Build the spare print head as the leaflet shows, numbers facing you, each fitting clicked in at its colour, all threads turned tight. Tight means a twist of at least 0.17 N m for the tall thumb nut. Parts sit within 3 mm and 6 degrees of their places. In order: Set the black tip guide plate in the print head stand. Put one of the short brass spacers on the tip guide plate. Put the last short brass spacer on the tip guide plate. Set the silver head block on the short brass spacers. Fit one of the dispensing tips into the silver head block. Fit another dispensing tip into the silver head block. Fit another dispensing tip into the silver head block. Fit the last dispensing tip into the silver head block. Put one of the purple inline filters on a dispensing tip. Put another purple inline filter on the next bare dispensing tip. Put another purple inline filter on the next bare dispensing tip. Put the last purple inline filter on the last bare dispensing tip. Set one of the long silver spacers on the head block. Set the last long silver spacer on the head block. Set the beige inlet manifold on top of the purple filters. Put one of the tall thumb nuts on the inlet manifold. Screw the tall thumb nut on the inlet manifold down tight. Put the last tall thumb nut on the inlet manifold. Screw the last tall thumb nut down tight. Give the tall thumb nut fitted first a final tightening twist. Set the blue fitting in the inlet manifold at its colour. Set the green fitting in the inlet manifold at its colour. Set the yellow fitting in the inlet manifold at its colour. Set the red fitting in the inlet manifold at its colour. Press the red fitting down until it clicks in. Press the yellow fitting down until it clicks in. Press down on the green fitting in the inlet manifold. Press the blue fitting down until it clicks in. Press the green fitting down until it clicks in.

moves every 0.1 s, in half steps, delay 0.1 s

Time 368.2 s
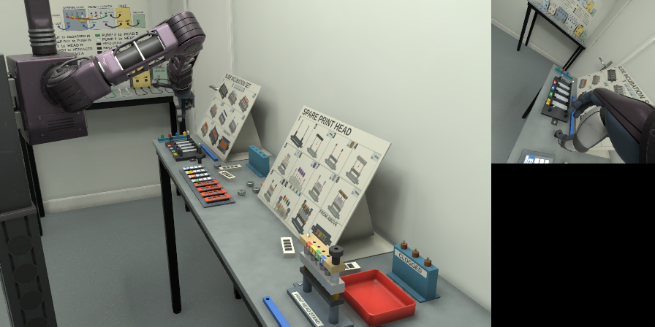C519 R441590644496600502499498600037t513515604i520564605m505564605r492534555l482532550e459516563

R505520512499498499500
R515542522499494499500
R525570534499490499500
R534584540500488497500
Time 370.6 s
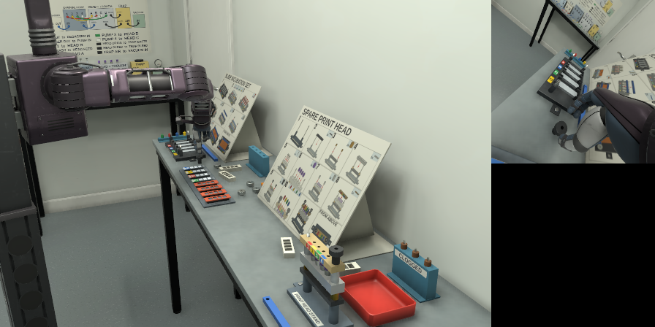C519 R453624658500600500483500599037t513515604i520564605m505564605r492534555l482532550e460551576

R497530500
R497518500
hold
hold
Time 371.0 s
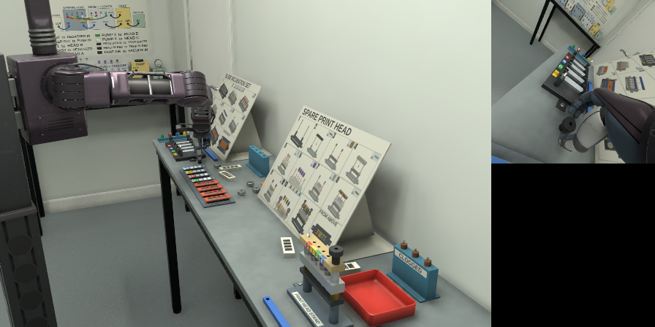C519 R452630658501600500483500599037t513515604i520564605m505564605r492534555l482532550e459555577

hold
Rt500504500i499495500m500495500
hold
Rt500504500i500495500m500495500
Rt500504500i500495500m500495500
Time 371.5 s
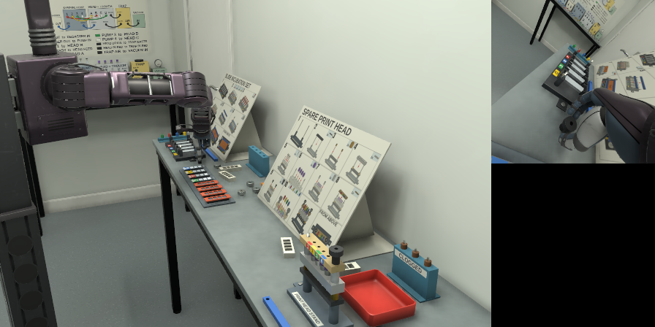C519 R453630658501600500483500599031t513517604i520560605m505561605r492534555l482532550e459555577

Ri500495500m500495500
Rt500503500i500495500m500495500
Rt500504500i500495500m500495500
Ri500495500m500495500
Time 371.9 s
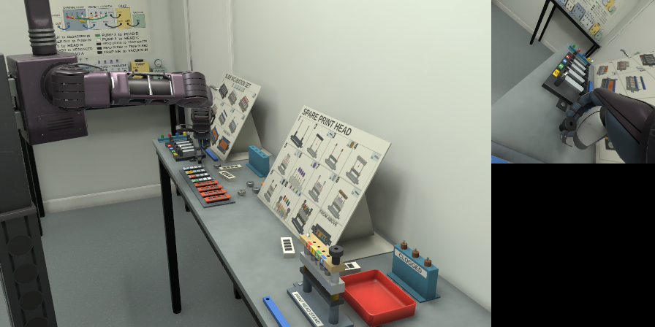C519 R453630658501600500483500599021t513521604i520555605m505555605r492534555l482532550e459555577

Rt500499500i500494500m500499500
Rt500506499i499497499m500497499
Rt501514496i499495498m500495497r500500498l500500498
Rt501515496
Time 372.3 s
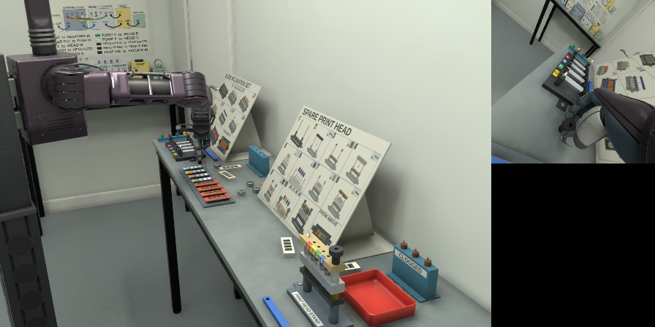C519 R453630658501600500483500599019t512520605i520551606m505552606r492534555l482532550e459555577

R497496500i499495498r500500497l501500498
R497480500t501513497i499493498m500493498l501500498
R497460500500498500500r500500498
R497442500500488500500r500500498l500500498
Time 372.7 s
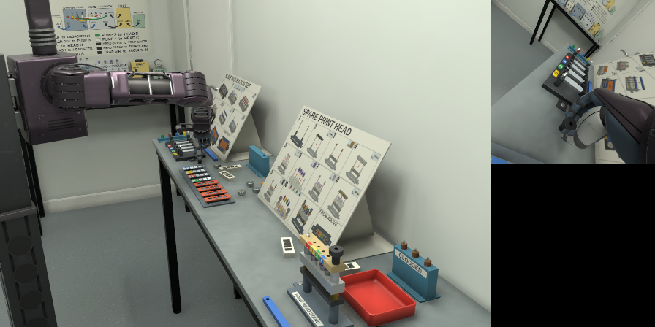C519 R453628658501600500483500599017t513523604i520552606m506552605r492534552l483532547e459553576

R499434501500478500500
R497430503500468500500m499493497r500500498l500500498
R497430503500460500500t502514496r500500498
R496432501499456501500i498493498r500500498l500501498
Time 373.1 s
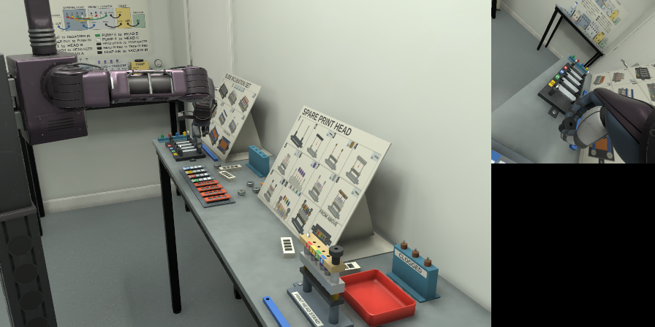C519 R453617658501600500471500596017t513523604i520552606m506552606r492534551l483532546e461551574

R496434501499456501500r500501498
R496438501500458500500t501515496i498492497m500492497
R497438503500460500500l500501499
R497440503500462500500e486478523
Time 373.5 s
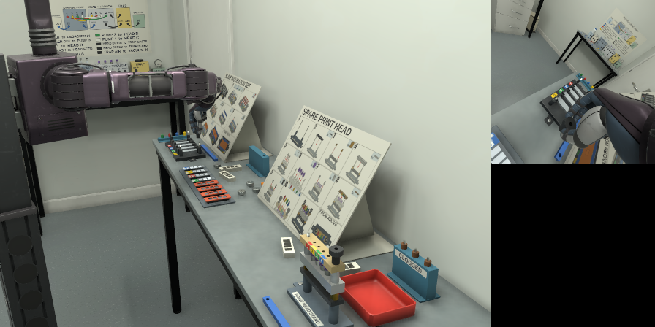C519 R452605658500600500445500584016t513523604i520552606m505552605r492534548l482533544e460551575

R497444503500468500500
R496452501500474500500m500493497r499501499l500501500
R497460500499482499500
R499474501500490500500
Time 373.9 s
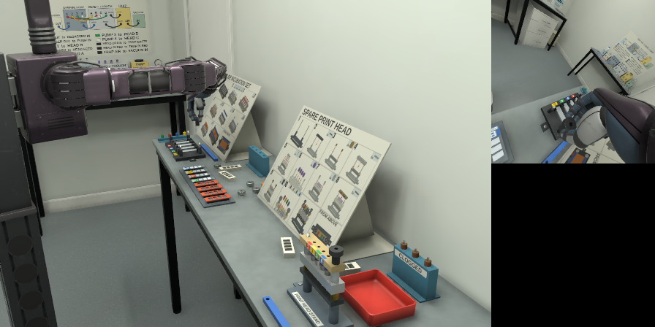C519 R452594658500600500428500569016t513523604i520551605m505551605r492535548l482534543e458547580

hold
hold
R497500500
hold
B501499498
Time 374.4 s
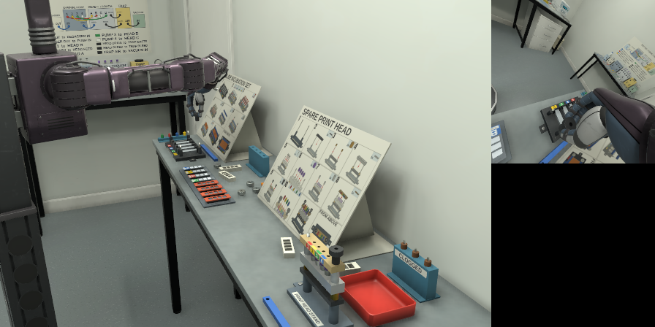C519 R452591659500600500425500566016t513523604i520551605m505551605r491535547l482535543e457545581

B502495491
B504490482
B506484472
B508479463
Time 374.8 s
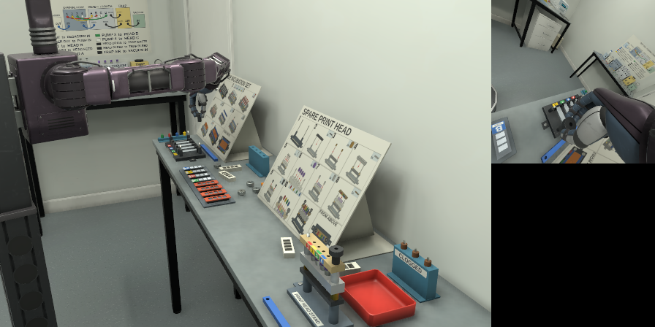C519 R456591655500600500427500568016t513523604i520551605m505551605r491535547l482535543e459545577

B510474454
B512471447
B513466439
Rt500516495r500501499 B514463434
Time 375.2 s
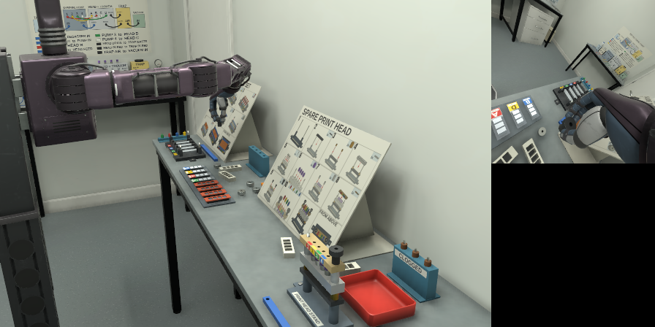C519 R477591634500600500436500577016t513523604i520551605m505551605r491535547l482535543e469545557

B515459428
B515458424
B516455420
B516454418
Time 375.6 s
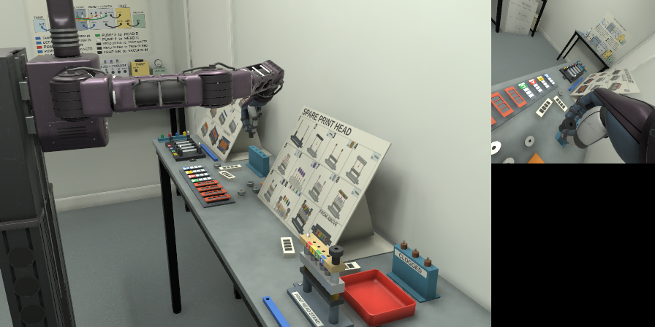C519 R503591596500600500453500589016t512523604i520551605m505552605r491536547l482535543e479545522

B516454418
B516454418
B516455419
B515456422
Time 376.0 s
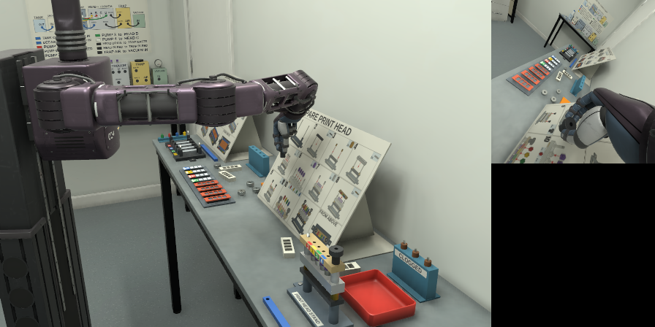C519 R522591545500600500477500597016t512523604i520551605m505552606r491536547l482535543e481545479

R496498504499500499500 B515458425
B514461431
B513464436
B512468443
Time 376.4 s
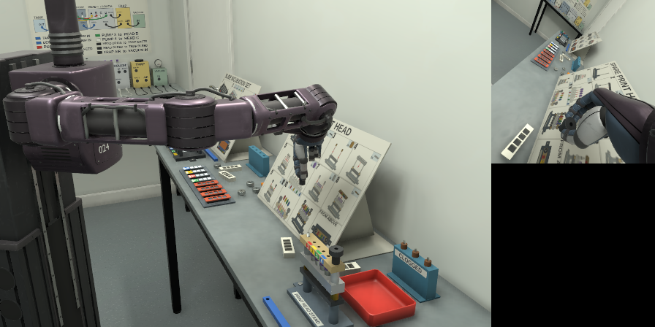C519 R528591496501600500499500600016t512523604i520551605m505552606r491536547l482535543e474545441

B511473450
B509478459
R500500506 B507482467
B506487476
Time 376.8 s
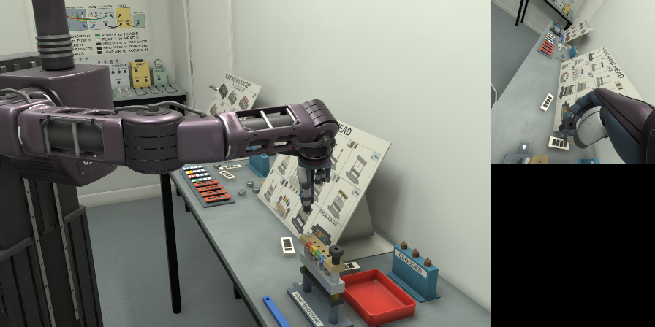C519 R526591462501600500514500599016t512523604i520551605m505552606r491536547l482535543e464545416

B504492486
hold
hold
hold
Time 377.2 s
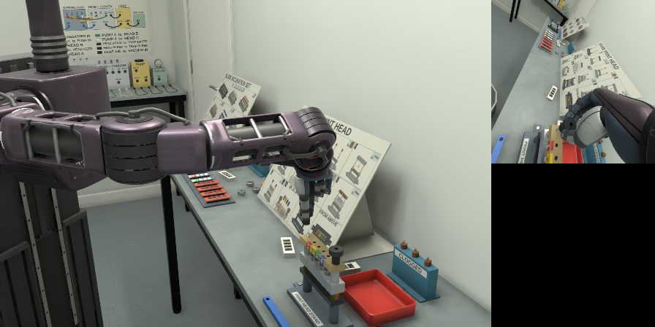C519 R525591451501600500519500598016t512523604i520551605m505552606r491536547l482535543e460545409

hold
hold
hold
hold
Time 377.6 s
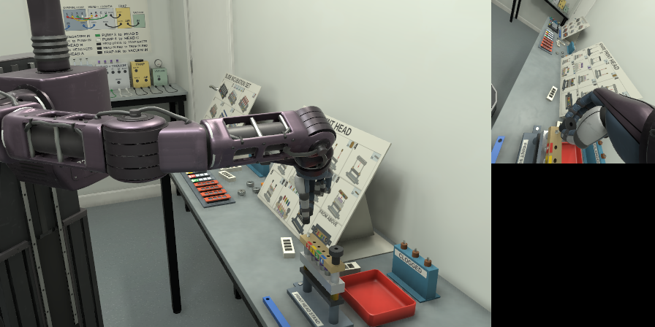C519 R525591452501600500519500598016t512523604i520551605m505552606r491536547l482535543e460545409

hold
R503510503
R507520502500498500500
R506518503
R503508503
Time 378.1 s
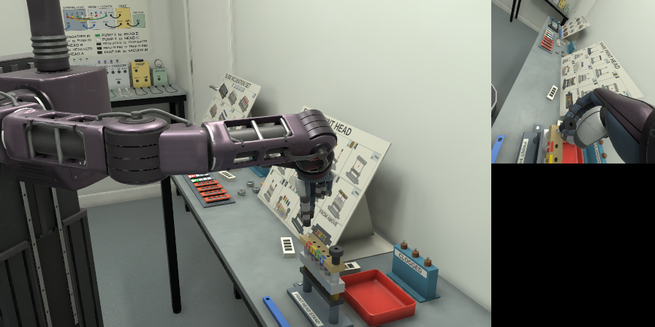C519 R525593452500600500518500598016t512523604i520551605m505552606r491536547l482535543e461547410

hold
hold
hold
R498502504501500499500
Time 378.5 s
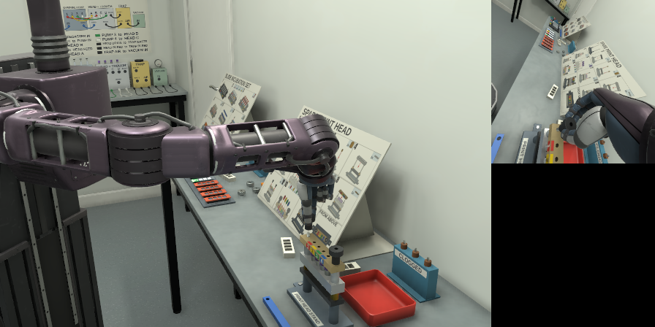C519 R526594452500600500518500598016t512523604i520551605m505552606r491536547l482535543e461547411

R498506504
R497510503501500499500
R499512501
R499512501
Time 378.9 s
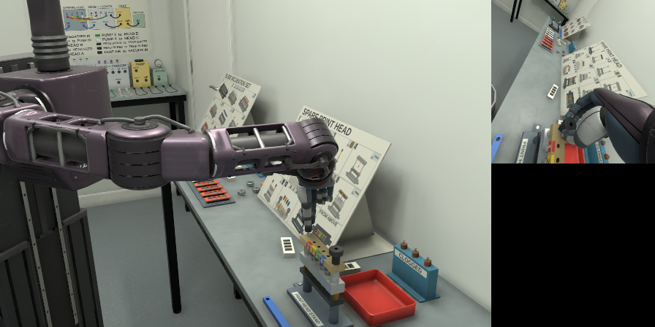C519 R526595452501600501518499598016t512523604i520551605m505552606r491536547l482535543e461548410

R500510503
hold
hold
hold
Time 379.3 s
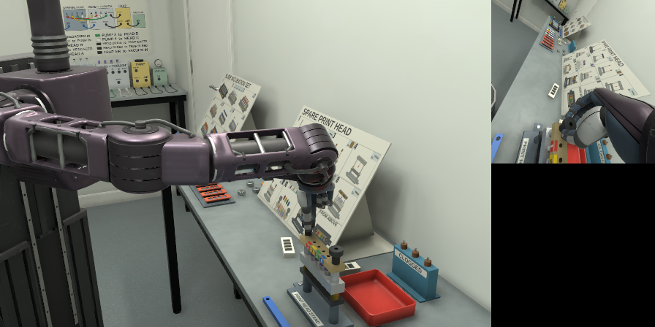C519 R526597452501600501518499598016t512523604i520552605m505552606r491536547l482535543e461550410

R500500503500544500500
R500500503500584500500
R500498503501602499500
R500500503501592499500t502518495i499491497e481408479
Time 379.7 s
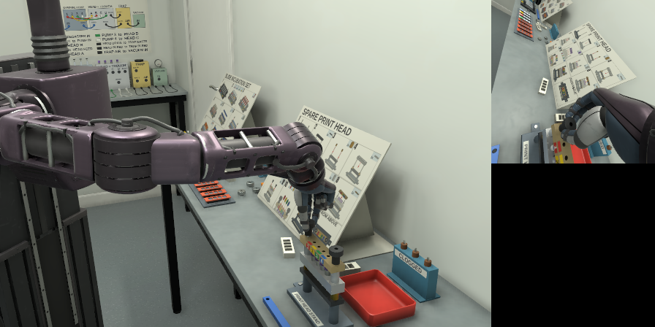C519 R526597452501600500550499587016t512523604i520552605m505552605r491536547l482535543e458547404

R500500503500586500500t503518494m499491496
R500500503500582500500t504519494e501396531
R500500503500580500500e504442529
R500500503501584501500e509488519
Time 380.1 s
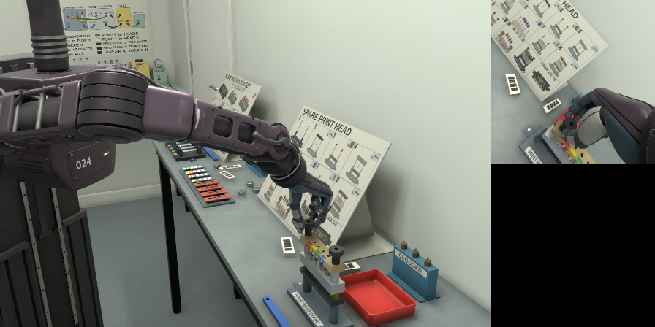C519 R526597452501600499591499541015t512524604i520551605m504552605r491536547l482535543e456527405

R501500501500596500500
R501500501501610499500
R501498501499616499500
R500498503499602499500
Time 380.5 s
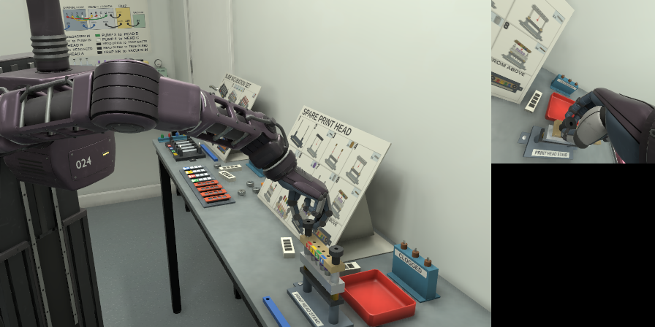C519 R526597452501600499599499484015t513524604i521551605m504552605r491536547l482535543e458527410

R500498503499562499500
hold
hold
hold
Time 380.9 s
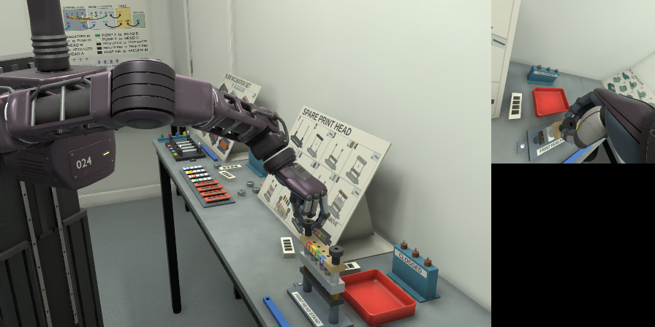C519 R526597452501600498586498449015t513523604i520551605m504552605r491536547l482535543e462528418

Rt501511497i499495498m500495498
Rt500502500i500499500m500499500
Rt500498500i500502500m500502500
Rt500497500i500504500m500504500
Rt500493500i500510500m500509500r500499501l500500501
Rt501491500i500511500m500511500l500500502
Rt500496500i499508500m501507500r500498505l500499503
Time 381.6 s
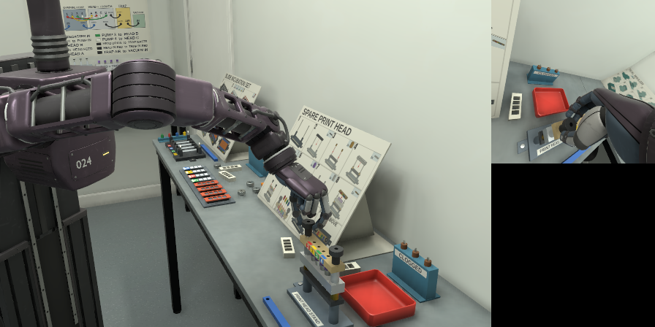C519 R527597452501600498586498449024t512519604i521556605m504556606r491536547l482535543e462529418

Rt500499500i499503500r500499504l500499503
hold
R499500501t500501500r500500502l501498503
hold
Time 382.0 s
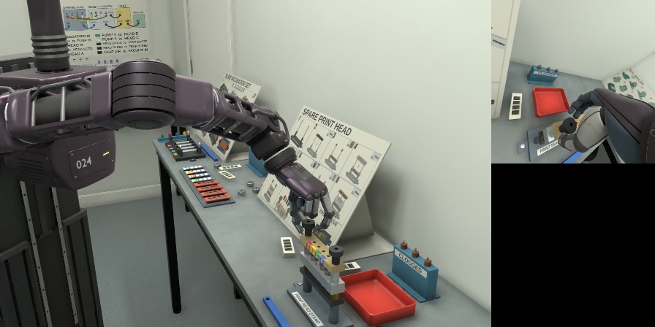C519 R527597452501600498586498449036t512515604i520563605m505563606r491534551l481534547e462529418

Rr500500502l501499502
Rr500500502
Rl500500501
R501500499r500500502
R510500493
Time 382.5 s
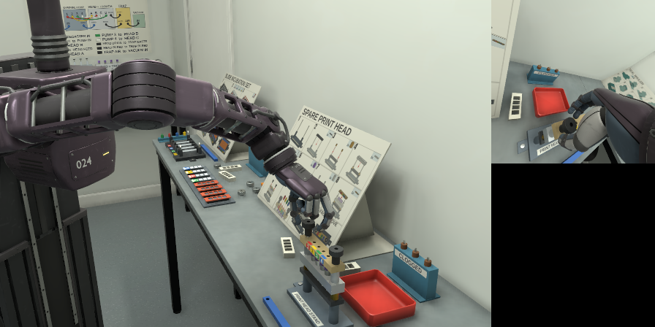C519 R527597452501600498586499449035t513515604i520563605m505563606r491534554l482532549e462529418

R522500491500498500500
R528498501500492500500
R534498507500486500500
R540498502500482500500t502507500e507524505
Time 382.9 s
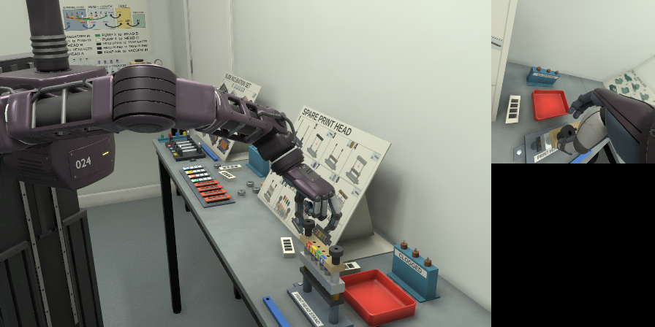C519 R530597452500600498588499452042t511509605i520563605m505563606r492534555l482532550e463530419

R539500489500482500500t502510500e502526493
R529500476499482499500t500512499
R511500471499480499500t498511499
R491498476500480497500t497506499
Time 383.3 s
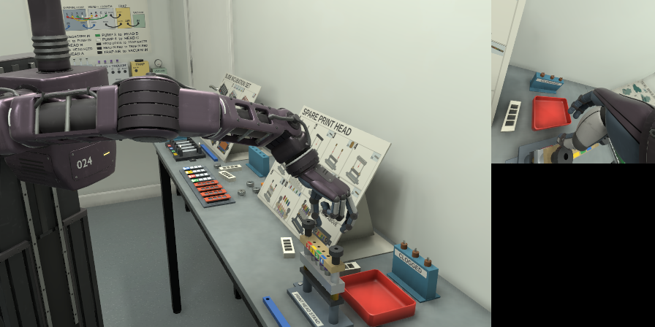C519 R537597449500600498593499463034t514517604i520563605m505563606r492534555l482532550e464534418

R476498489501480499500t499499500
R467498503500482500500t499496501
R465500515500482500500
R470500530500482500500t500494501
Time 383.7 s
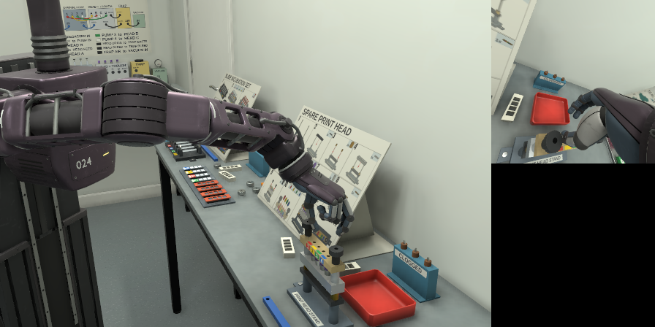C519 R533597447501600498597499475029t512522604i520563605m505563606r492534555l482532550e461533411

R481500539500482500500t502492501
R501500543500482500500t505492501
R520500539501482501500t509493501
R534500528501482501500t513499501
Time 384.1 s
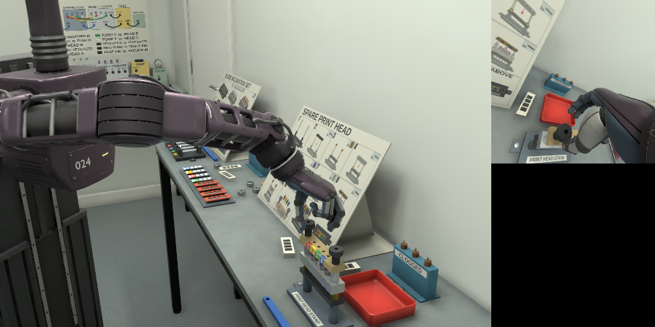C519 R530597452501600498599499487042t504509604i520563605m505563606r492534555l482532550e460533410

R540500515500482500500t513507500e510508520
R537500496500482500500t509514500
R523500481499482499500t502515499
R501500475501482499500t498508500
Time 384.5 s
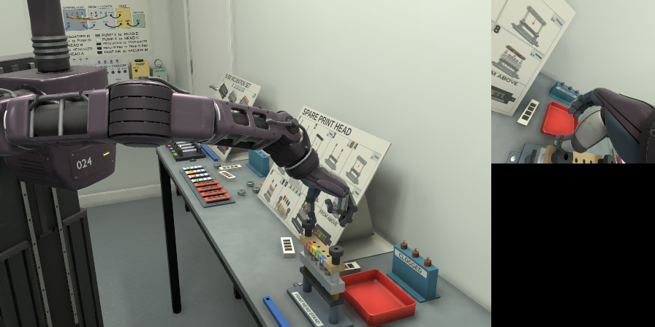C519 R537597454500600499600500500039t518512605i520563605m505563606r492534555l482532550e462535414

R482498481501482499500t495502500
R468498492500482500500t495499500
R462500503500480500500t495495501
R463502515500480500500t497492501
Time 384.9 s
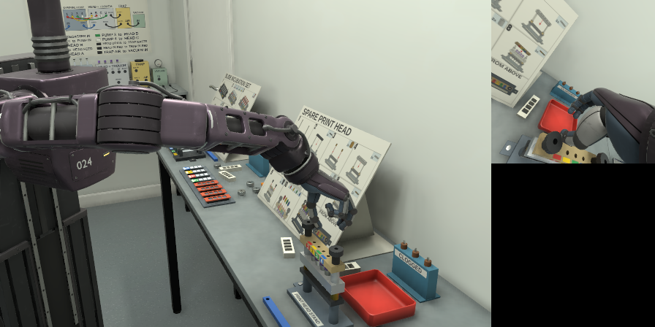C519 R534597450501600499599499512028t513523603i520563605m505563606r492534555l482532550e459535408

R469502528500482500500t500489502
R485500540500482500500t504488501
R505500544500482500500t508491501
R524500541500482500500t511497501
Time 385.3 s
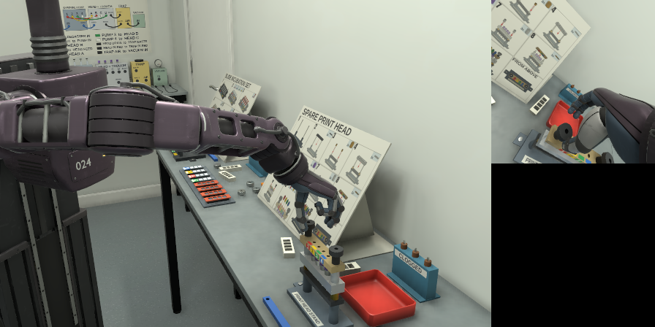C519 R530597453502600499597499524042t504509604i520563605m505563606r492534555l482532550e458535405

R534500528500482500500t512505501
R536500510500482500500t509513501
R530500491500482500500t503517500e505512509
R512500478500482500500t498514499
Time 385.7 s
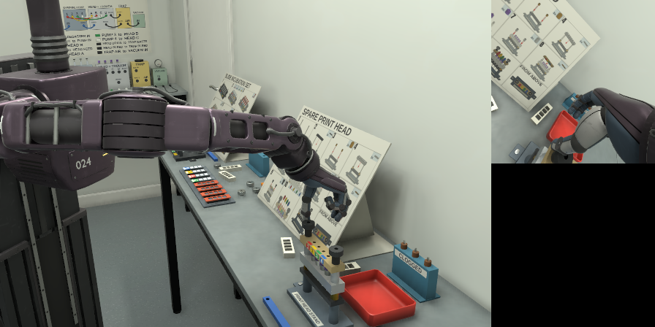C519 R535597458501600499593499536042t519509605i520563605m505563606r492534555l482532550e460538410

R494500476501482499500t497509499
R474498480501482499500t496503500
R464500490500482500500t496498500
R460502501499480501500t495492501
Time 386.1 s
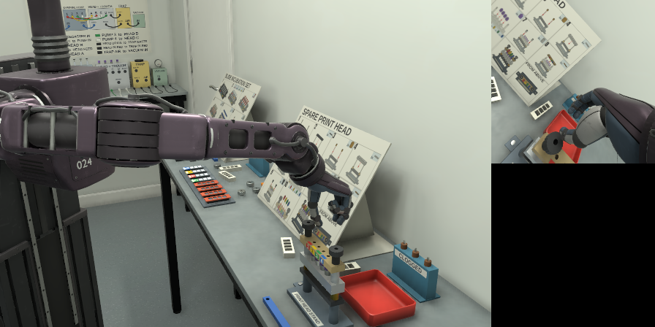C519 R534597453502600500588498547025t515526603i520563605m505563606r492534555l482532550e459540407

R463502515499480501500t498487502
R472502531501482501500t502483503
R485500540501482501500t507480503
R501502545501482501500t512481503
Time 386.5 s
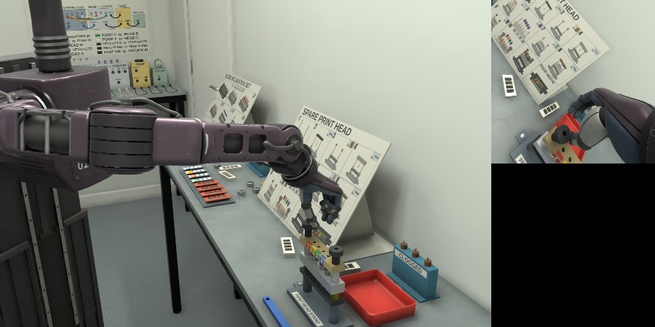C519 R531597455502600500582498558027t499524602i520563605m505563606r492534555l482532550e457540403

R511502542500482500500t517484503
R517502530500482500500t522489502
R518502516500482500500t526495502
R510502496500484503500t528498501
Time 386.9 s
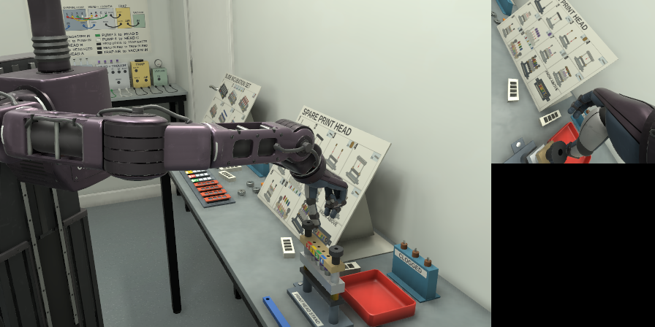C519 R534597459502600500573498568042t501509603i520563605m505563606r492534555l482532550e460544408

R497504481500484503500t524499500
R481504474500484500500t517499500
R469504475500484500500t510496500e483506470
R458504484500484500500e480500467
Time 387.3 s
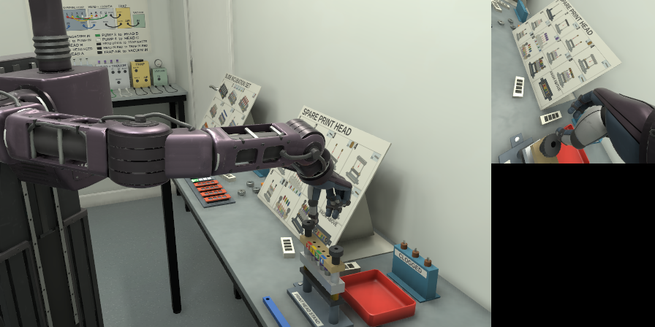C519 R534597457502600500564498577028t522523603i520563605m505563606r492534555l482532550e460547409

R456504497500482500500t506482501
R460506510499482501500t503475503
R478508520499482501500t497474503
R498502537501480501500t490494501
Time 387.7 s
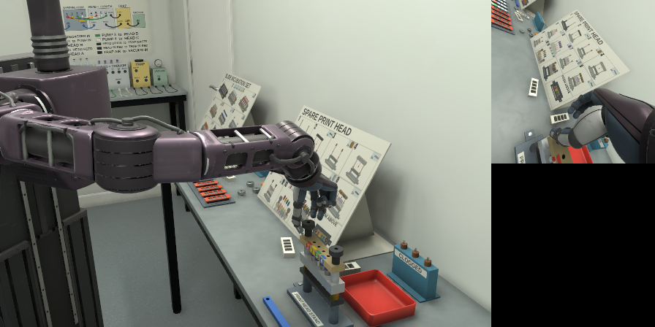C519 R527598457502600500555499583040t528511604i520563605m505563606r492534555l482532550e458548404

R514500539500482500500t489506500
R521500529500482500500t489510500
R524498511500482500500
R520500492500482500500t492505500
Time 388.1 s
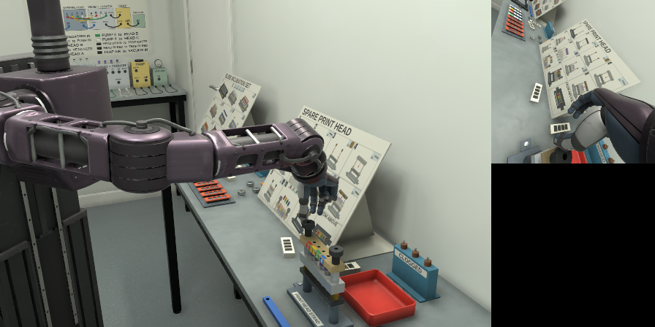C519 R530598463502600501544499590038t518513605i520563605m505563606r492534555l482532550e461550411

R511502479500482500500
R496500469500482500500
R483498470500482500500
R470500476500482500500t501496500e490494474
